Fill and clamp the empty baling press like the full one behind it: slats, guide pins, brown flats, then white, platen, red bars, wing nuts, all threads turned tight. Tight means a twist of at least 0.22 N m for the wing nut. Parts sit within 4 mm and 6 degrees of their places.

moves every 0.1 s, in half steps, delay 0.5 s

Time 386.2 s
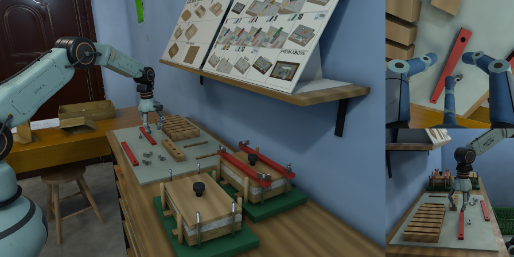C520 R446609557506600502408506462046t500469647i527515646m473515647e402517484

R489508513
R476516527
R465524538500498500500
R459530542
R469530533
R482528519
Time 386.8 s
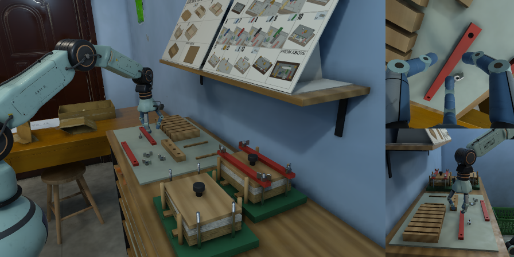C520 R445610558506600503409507460046t500469647i527515646m473515647e401518485

R494528508
R499528502
R500518500
hold
Rt500505500i496499501m503498501
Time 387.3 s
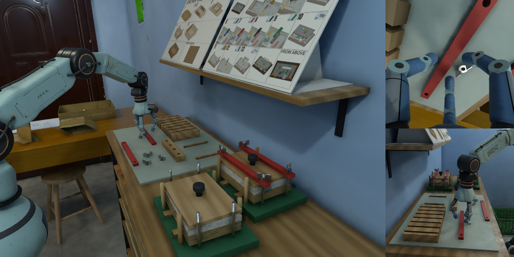C520 R436617568506600502409507459046t500469647i527515646m473515647e398526491

hold
Rt500505500i496499500m504498500
Rt500505500i495498500m505498500
Rt500505500i495498500m505498500
Rt500505500i495498500
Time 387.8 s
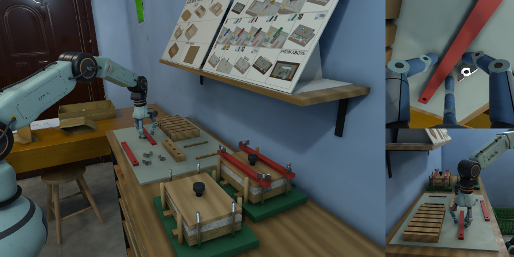C520 R436620568506600503409507459045t500470647i527515646m474515646e398528492

Rt500500499i495498500m504498500
Ri499500500m505497500
hold
Ri501500500m505497500
Rt500500501i499499500m501499500
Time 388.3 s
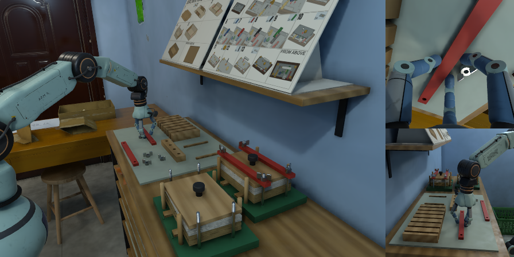C520 R436620568506600503409507459034t500477647i523513647m478513647e398528492

Rt500504499i495497498m503497498
Rt500508497i490494496m507495496
Rt500509496m508495496
Rm507495497
Ri497495499m505494498
Ri498494499m503494499
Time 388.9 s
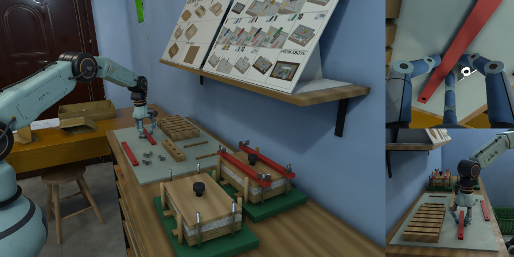C520 R436620568506600503409507459031t500475647i521512647m482511647e398528492

Ri499494499m502493499
hold
R501490498500502500500
R502468493500506500500
R508452477502524501500m501493498
R519454456504550501500
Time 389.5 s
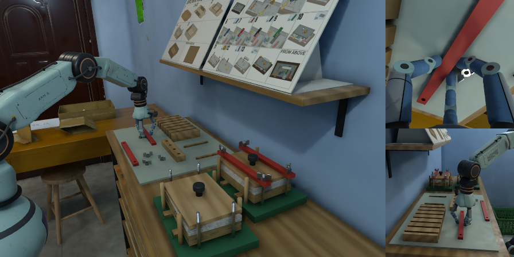C520 R436621568506600503409507459023t500477646i515510645m486510645e398528492

R528464441504566501500i495496497m505495496
R531470438504570501500
R532472435505574503500
R531474436505574503500i498496498m503495498
R532474434502574501500
R532476434502572501500
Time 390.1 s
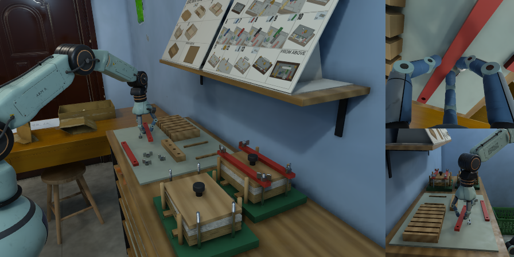C520 R439612561506600504401507485023t500476646i515510645m486510645e399516485

R531480436502572501500
R532482435501572504500
R532482435501572504500
R534484435502574501500
R532484435502574501500
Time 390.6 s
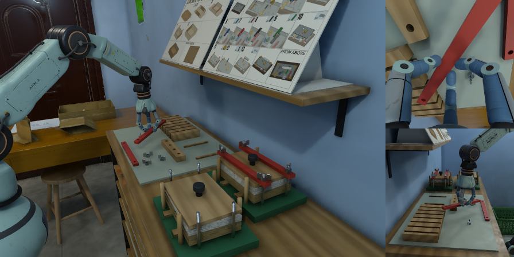C520 R448604541507600504418503558022t500476646i513510644m488510644e402503474

R532484435501572502500
R532484434501572504500
R532486434503574503500
R532486435502572501500
R532486435501574502500
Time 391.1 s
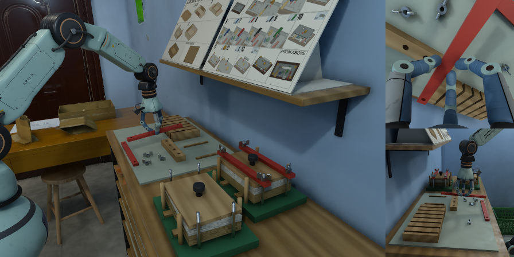C520 R457600524506600502474499597022t500476646i513510644m488510644e404496464

R532486434501574502500
R534486433502574501500
R532486435502572501500
R532484435502572501500
R532486434502572501500
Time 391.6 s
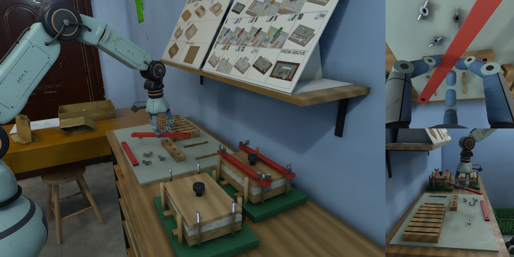C520 R465597507504600501535497593022t500476646i513510644m488510644e406492455

R532486434502572501500
R531486436502572501500
R531486436502572501500
R530488434502572501500
R532488434502572501500
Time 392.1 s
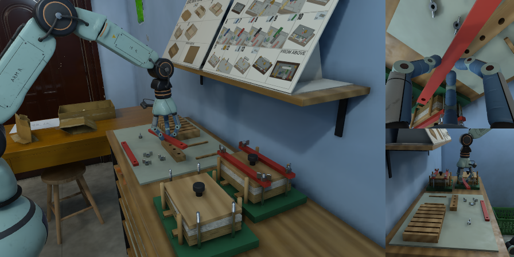C520 R475593487503600502591496542022t500476646i513510644m488510644e408488447

R532488435502572501500
R532486435502572499500
R530488434502572499500
R530488432502574501500
R530490434502574501500
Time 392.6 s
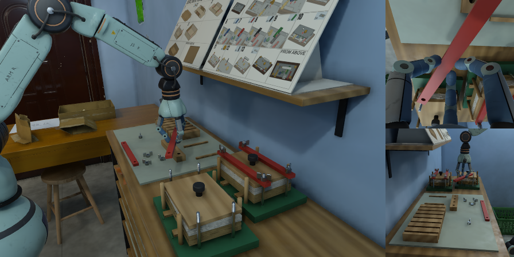C520 R484589469503600503597498474022t500476646i513510644m488510644e410487439

R532490434502574499500
R530492434502572499500
R530492434502572501500
R530494432502574501500
R530496432502574501500
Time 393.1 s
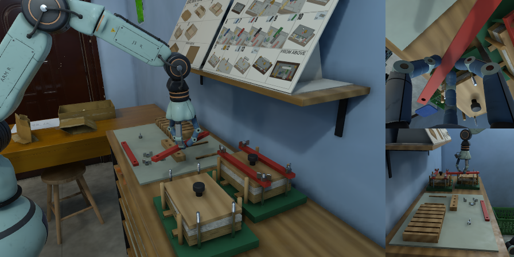C520 R492586450504600504557501418022t500476646i513510644m488510644e413487432

R528498435502572499500
R528500433502572499500
R526502433502572499500
R524506434502572501500
R523510432502574501500
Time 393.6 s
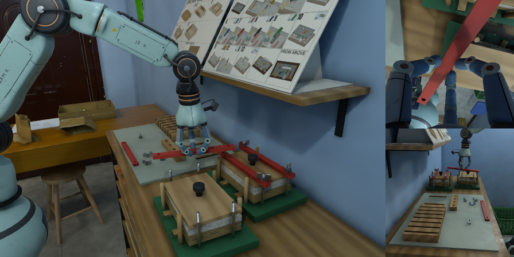C520 R500584434505600504498504400022t500476646i513510644m488510644e417489425

R521514430502574501500
R517516438502566501500
R512514453502550501500
R507510471502532499500
R503504487
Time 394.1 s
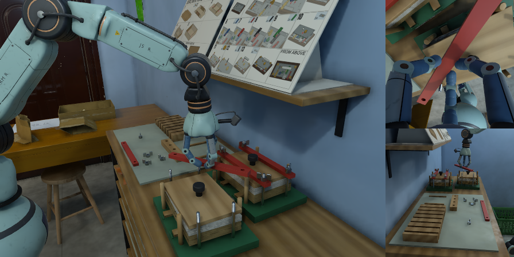C520 R507586413506600503430506429021t500476646i513510644m488510644e422493418

R499500498500502500500
hold
hold
hold
R498498515500500494500
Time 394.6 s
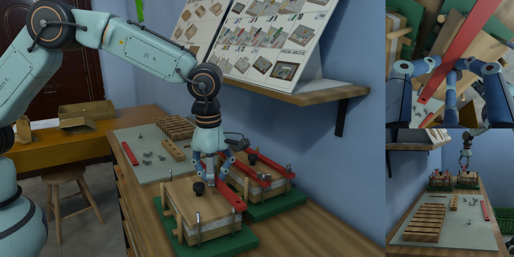C520 R510589402506600503408507462021t500476646i513510644m488510644e426496413

R496500532501502489500
R494500539501502489500
R494500533501500489500
R497504519
R498508507
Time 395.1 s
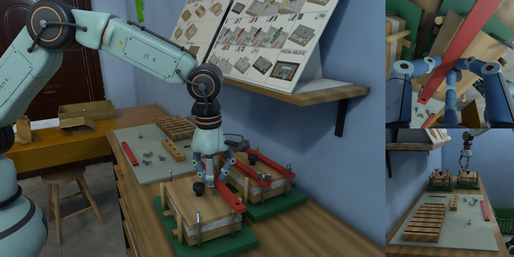C520 R510589403508600503408508463021t500476646i513510644m488510644e425495414

R500510500
R500510500
R500510500
R500510500
hold
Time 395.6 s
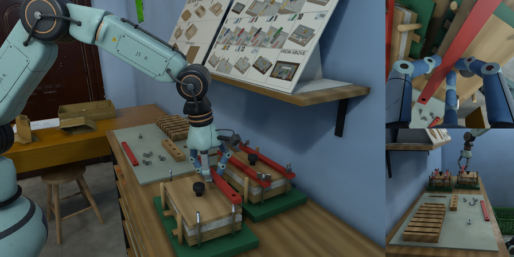C520 R509590410515599504408515463021t500476646i513510644m488510644e422492417

hold
hold
R500512500
R500524500
R500528500
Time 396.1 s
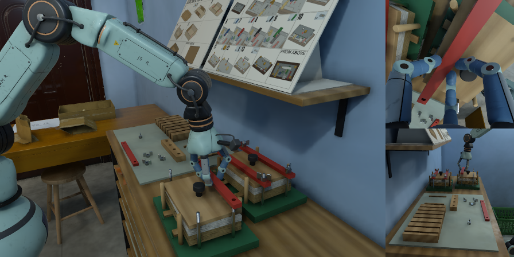C520 R509593410515599504408515463021t500476646i513510644m488510644e423493417

R498524501t500507498i498496499
R498514501t500504498i502498500m498498499
Rt500497500i509503502m490503502
Rt500492500i514506502m485506502
Rt500492500i514506502m485506502
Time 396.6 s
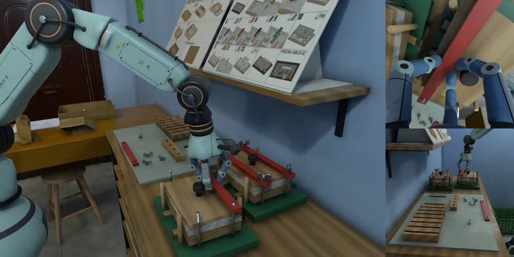C520 R509598410515599504408515463021t500476646i513510644m488510644e424494417

Ri508504501m488505501
Rm491504502
Rm493504502
hold
hold
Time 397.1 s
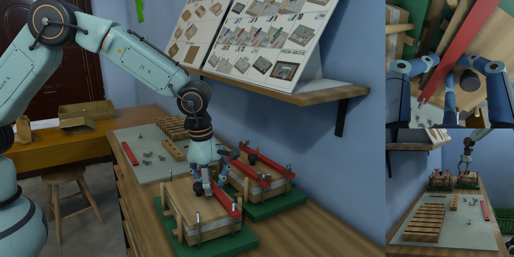C520 R509599410515599504408515463045t500468646i526515646m475514645e425495417

R497476505500496500500t500502500i498498500m501500500
R493450514500490500500t500508498i490494497m509495497
R476444544496470501500t500514495i482489492m520489492
R457458573494448502500t500516494i480488491m522488491
R447470589494438502500t500494502i508505503m493504503
R442480592494434502500
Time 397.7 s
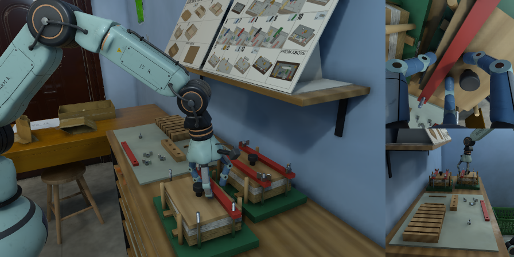C520 R509597410514599504409515462050t500468646i528516646m470517647e424494417

R439492589497434503500i515509506
R436500587497434505500
R434506588497434505500t500499501m498501501
R434512588497434503500
R436516585499436502500
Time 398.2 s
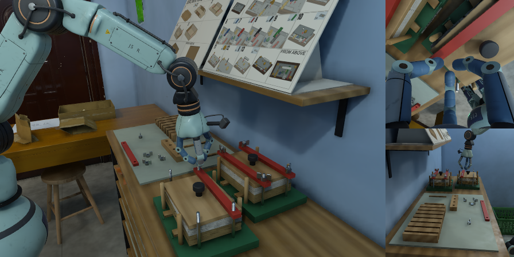C520 R496586432512599505440511420039t500471646i523513645m477513645e413485425

R434518586499434504500
R434518586499434504500
R432520586499434504500
R433522584499436504500
R433522584499436502500
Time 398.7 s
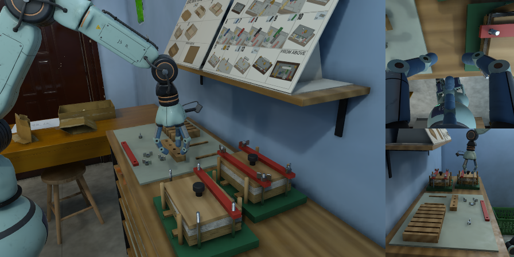C520 R480589454506600507492507401046t500469647i527515646m473515647e404481432

R433524584499436502500
R433524584501434504500
R433524584501434504500
R431522584501436502500
R431524583501436502500
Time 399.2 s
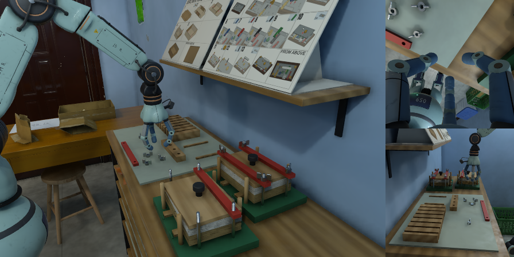C520 R459595480499600505557505418046t500469647i527515646m473515647e400481441

R433524582501434504500
R431524584501434504500
R431524584501436502500
R433524582502436501500
R434522580502436501500
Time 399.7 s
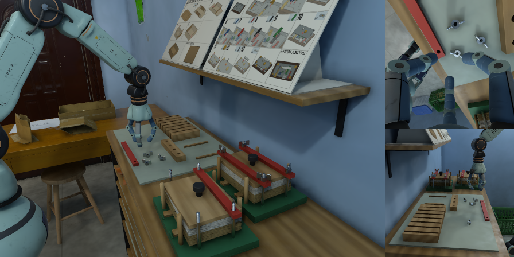C520 R442601501495600502592505461046t500469647i527515646m473515647e397484451

R445518564501448502500
R460514546501462502500
R480508524502480501500
R494502508502494499500
hold
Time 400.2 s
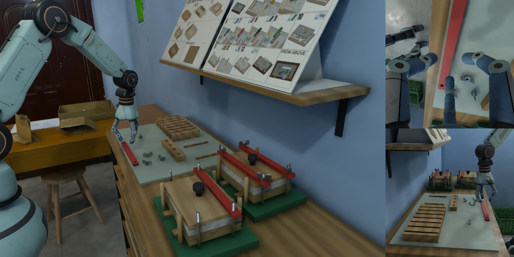C520 R422608526494600497596507528046t500469647i527515646m473515647e394491466

hold
R514508484
R527518468500498500500
R536524457
R540528454501498502500
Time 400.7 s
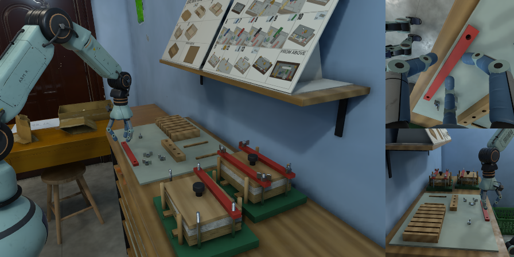C520 R418609530494600497591507540046t500469647i527515646m473515647e392494470

R532530465
R519530478
R510530489
R503528497
R500518500
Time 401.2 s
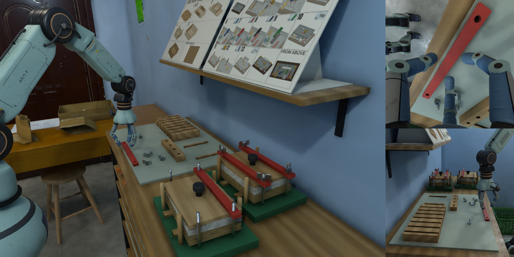C520 R426615521493600498591507542046t500469647i527515646m473515647e396494468

hold
Rt500506500i496499501m504499501
hold
Rt500506499
Rt500503500i495498500m505498500
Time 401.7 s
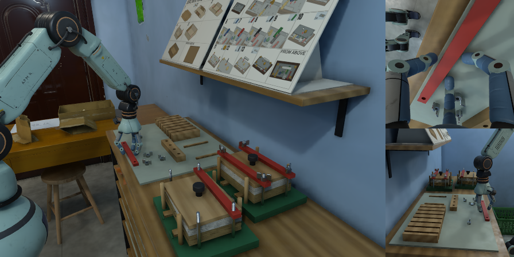C520 R428620519494600498591507542045t500469647i527515646m473515646e399497469

Rt500500499i495498500m505498500
Rt500499500i495498500m505498500
Ri495498500m505498500
Ri495498500m505498500
Ri496498500
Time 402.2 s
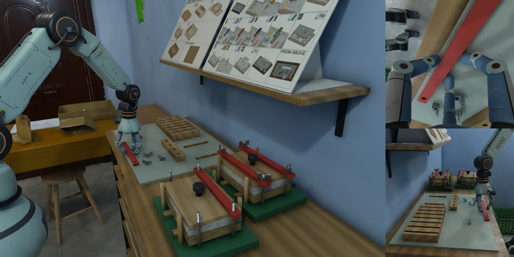C520 R428620519494600498591506542036t500476647i523513647m476513647e399497469

Ri496498500m502499500
Ri496497500m499500500
Ri499499500
Rt500504499i497498499m504498499
R498506499t500508498i494496497m509495497
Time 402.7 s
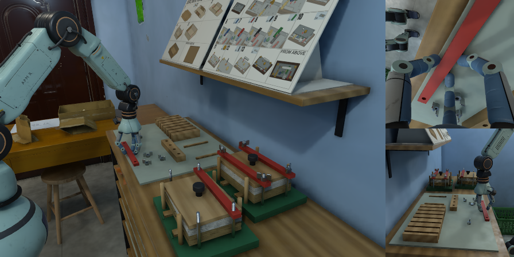C520 R428620519494600498591507542030t500474647i518511646m481511646e399497469

Rt500509497i493495496m510494496
Ri493494497
Rt500508497m504494498
Ri496494498m502494499
Ri497494498
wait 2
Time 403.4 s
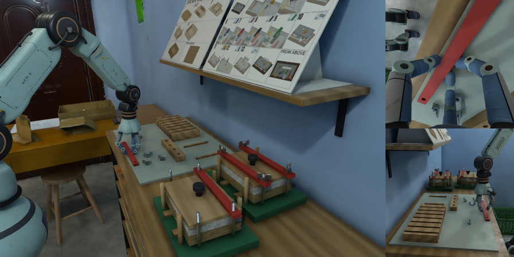C520 R428621519493600498591507542022t500476646i513510645m487510645e399497469

R501480498
R508458490i498493498m501493498
R524450465498500501500i495495497m505495497
R539454438496502501500
R548456423496502501500
R551458418496502501500
R551462418
R550460416496502499500
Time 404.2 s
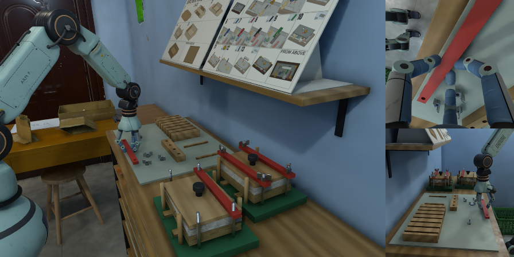C520 R430614515493600497591507542021t500476647i512509645m487509645e398493465

R550460416496502499500
R551460418496502499500
R549464419
R550462416498502501500
R550464416498504501500
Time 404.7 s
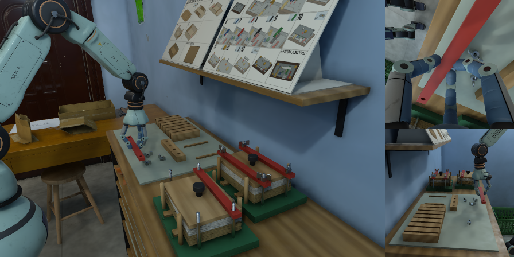C520 R443604495492600495591509540019t500476647i511509644m489509644e399485451

R551466418
R551468418498502499500
R550470416
R552474414499502498500
R554480413502502499500
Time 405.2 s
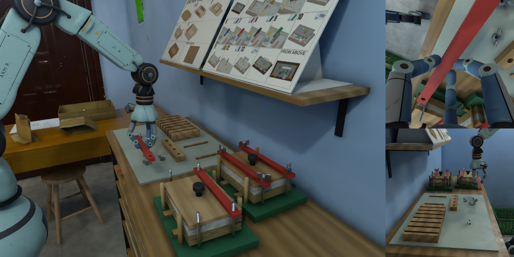C520 R456593472492599493592510538019t500476647i511509644m489509644e399481440

R553484411504500499500
R553490411504500499500
R552496409504502499500
R553502411
R551510412502500499500
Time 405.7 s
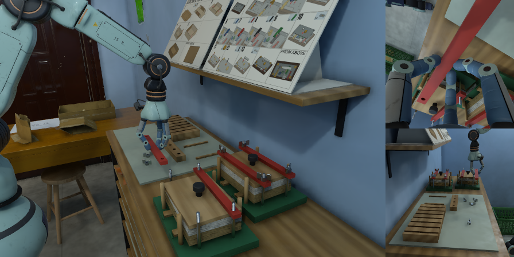C520 R472585446493600494593509536019t500476647i511509644m489509644e403480432

R546518415501500498500
R537520430501500496500
R524518452
R512510476
hold
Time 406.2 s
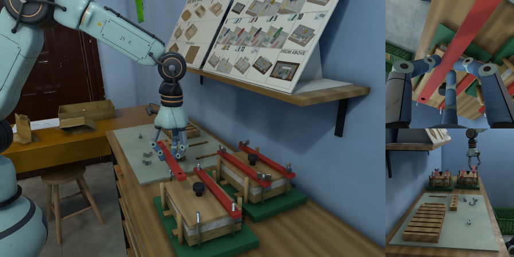C520 R485584424493600498593507536019t500476647i510509644m489509644e412485423

hold
hold
hold
R502502485500498500500
R502504470498498501500
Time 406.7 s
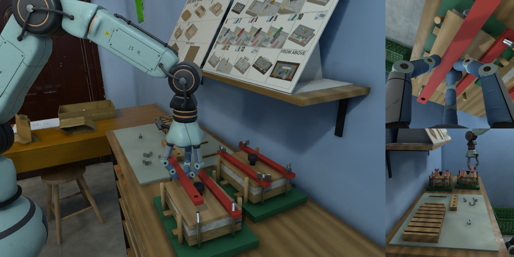C520 R492589410495600499593505536019t500476647i510509644m489509644e417488419

R501504467
R502504468499500502500
R501508481
R501510496
R500510500
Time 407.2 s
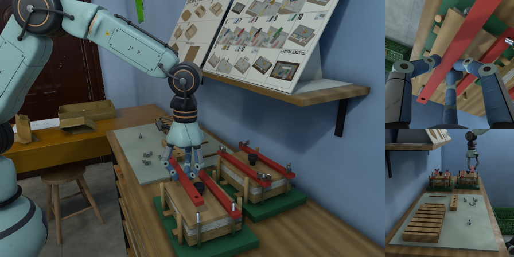C520 R492589407495600498593506536019t500476647i510509644m489509644e418489418

R500510500
R500510500
R500508500
R500506500
hold
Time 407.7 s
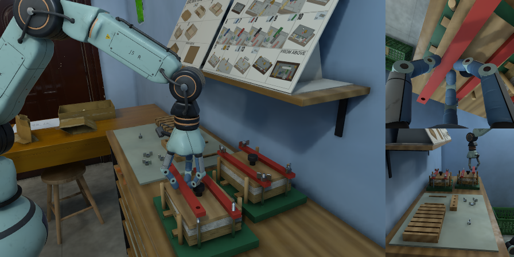C520 R492591403494600497593507536019t500476647i510509644m489509644e420490416

hold
hold
R498510501
R498520501
R500524500
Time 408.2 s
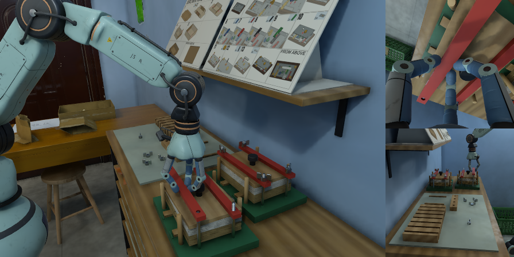C520 R492594403494600497593507536019t500476647i510509644m489509644e420491416

R500524500t500508497m502496498
R500514500t500504498i502498499m498498499
Rt500497499i512503502m489503502
R500500500499498498500t500493500i518507503m483506503
R500498500t500493501i517507503m484507503
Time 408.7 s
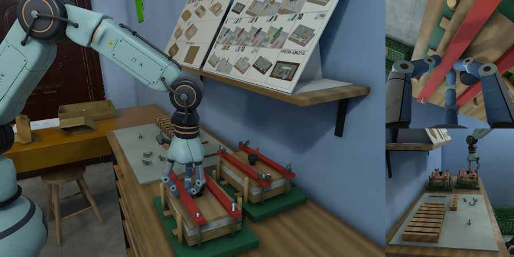C520 R492597403494600497593507536019t500476647i510509644m489509644e422492416

R500498500500500500500i510505501m490505501
Rt500498500i504502500m496502500
hold
hold
hold
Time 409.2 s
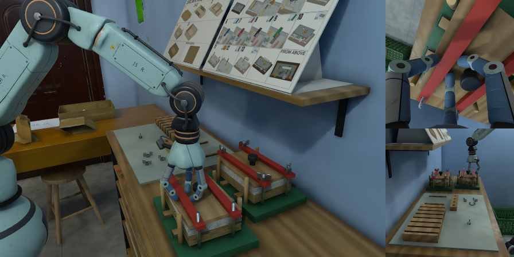C520 R492599403494600497593506537042t500470646i524514646m476514646e422492416

R499476504500498500500t500506500i495497500m505497500
R495450512500494500500t500512500i490494500m510494500
R482444540500482500500t500512500i490494500m510494500
R471452570500468500500t500511500i490494500m510494500
R464462588502458499500t500504499i495497498m505497498
R463476593502456501500t500514493i482490490m518490490
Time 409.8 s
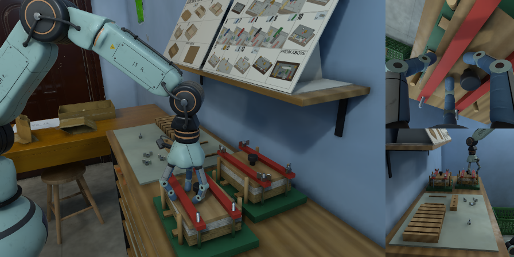C520 R492597403494600497593507537047t500469646i527516646m473516646e421492416

R464488597503454503500t500504498i495497498m505497498
R464496597503454503500t500512495i486492493m514492493
R464502599503454503500t500495504i506503505m494504505
R464506599503454503500t500502500i496498499m504498499
R464510597503454503500t500494503i506504504m494504504
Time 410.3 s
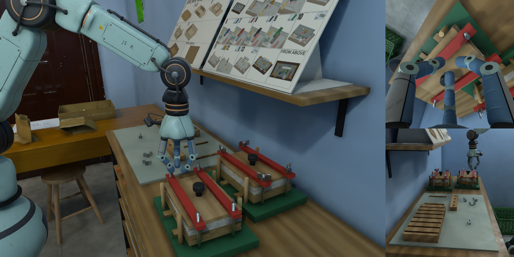C520 R484585424496600496574506567005t500489643i509505642m491505642e410484424

R466514596503454503500i505503503m495503503
R466516598505454503500
R464516599505454503500t500498501
R464516597503454503500
R464516599502454501500
